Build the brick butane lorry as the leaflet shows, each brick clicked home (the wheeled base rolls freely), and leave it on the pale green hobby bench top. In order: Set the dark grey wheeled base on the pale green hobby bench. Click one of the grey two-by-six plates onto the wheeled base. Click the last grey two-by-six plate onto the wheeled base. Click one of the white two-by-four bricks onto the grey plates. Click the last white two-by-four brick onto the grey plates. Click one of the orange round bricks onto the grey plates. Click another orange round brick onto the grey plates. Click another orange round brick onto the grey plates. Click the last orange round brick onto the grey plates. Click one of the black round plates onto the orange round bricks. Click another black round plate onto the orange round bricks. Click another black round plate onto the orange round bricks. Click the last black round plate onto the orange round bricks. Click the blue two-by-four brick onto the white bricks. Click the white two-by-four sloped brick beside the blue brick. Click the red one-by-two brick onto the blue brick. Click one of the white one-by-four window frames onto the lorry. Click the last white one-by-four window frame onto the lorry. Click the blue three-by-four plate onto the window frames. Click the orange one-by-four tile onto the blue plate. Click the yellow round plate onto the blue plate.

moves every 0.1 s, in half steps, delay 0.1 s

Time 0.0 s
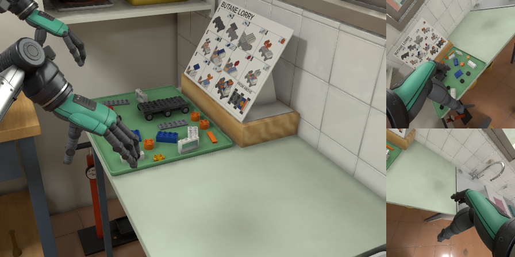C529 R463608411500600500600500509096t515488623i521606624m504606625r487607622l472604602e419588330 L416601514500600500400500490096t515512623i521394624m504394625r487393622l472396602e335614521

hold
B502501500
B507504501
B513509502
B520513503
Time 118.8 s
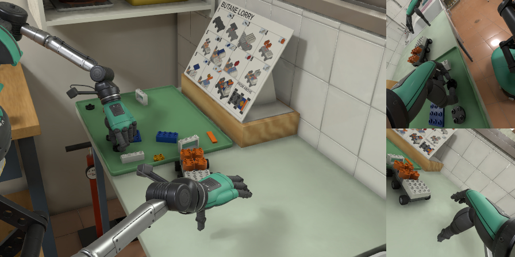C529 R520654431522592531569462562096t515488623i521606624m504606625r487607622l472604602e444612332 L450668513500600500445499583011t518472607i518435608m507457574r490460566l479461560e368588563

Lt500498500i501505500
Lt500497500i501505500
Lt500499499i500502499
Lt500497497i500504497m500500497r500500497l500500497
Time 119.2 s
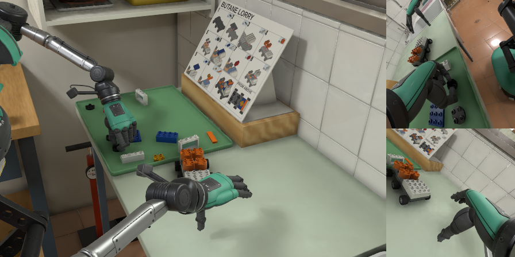C529 R520654431522592532569462562096t515488623i521606624m504606625r487607622l472604602e444612332 L450668513500600500445499583009t518471608i518439609m507457574r490460566l479461560e368588563

Ll501500497
L500496500t500495498i501506498m500500497r500500497
L506480499m500500497r500500497l501499497
L515464494499502498500m500500497
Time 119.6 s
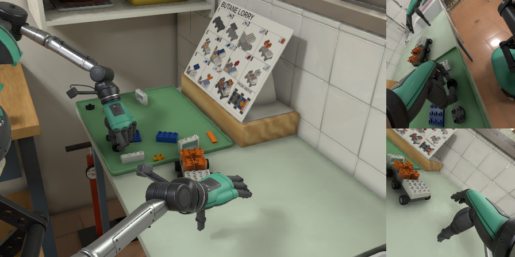C529 R520654431522592531569462562096t515488623i521606624m504606625r487607622l472604602e444612332 L451666513500600500445499583008t518470607i518439609m507456570r490460562l479461556e367588563

L539460484498508501500m500500497r500500497
L565462473498514501500t500497498i501505497m500500497r500499498l500500498
L585468468500516500500i501504498m500499498l500499499
L593472465500518500500t500498498e598544493
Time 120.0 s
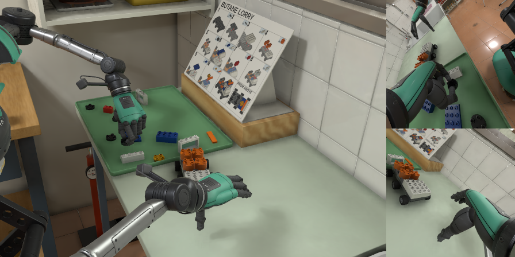C529 R520654431522592531569462562096t515488623i521606624m504606625r487607622l472604602e444612332 L462659509500600500452500588008t518470607i518439609m507456566r490459559l479460554e379594564

L596474462500518500500m500500501r500499501e609534484
L595472460500518500500l500500501e608528475
L593474461502518499500t500498498i501505497
L594474463502518499500t500497498r500500499
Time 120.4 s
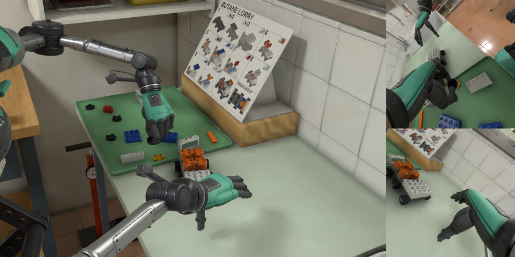C529 R520654431522592531569462562096t515488623i521606624m504606625r487607622l472604602e444612332 L482653501499600500464500593008t518470607i518438609m507456567r490458560l478459554e401601559

L594476463499518498500i501506497m500500499l500500499
L594476463499518498500m500500498r500499498
L586482465502516499500l501500498
L575492469502514499500
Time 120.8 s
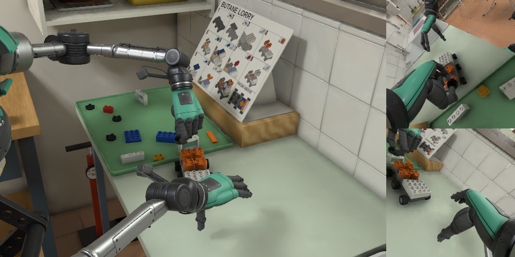C529 R520654431522592531569462562096t515488623i521606624m504606625r487607622l472604602e444612332 L500649494499600499475500597007t518470607i518438609m507456566r490458559l478459554e417603550

L549508480500510500500m500499499r500500499
L525520492
L508522498e506500494
L500514500501500497500e498498501
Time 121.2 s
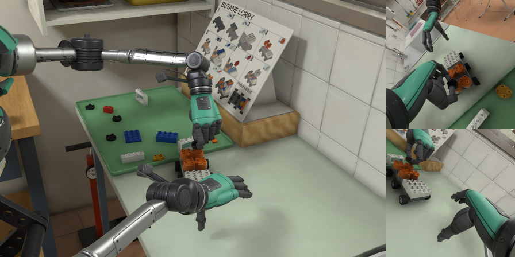C529 R521654431522592532569462562096t515488623i521606624m504606625r487607622l472604602e444612332 L509651491499600500481500598008t518470607i518438609m507455565r490458558l479459552e429605540

hold
hold
L500500500
hold
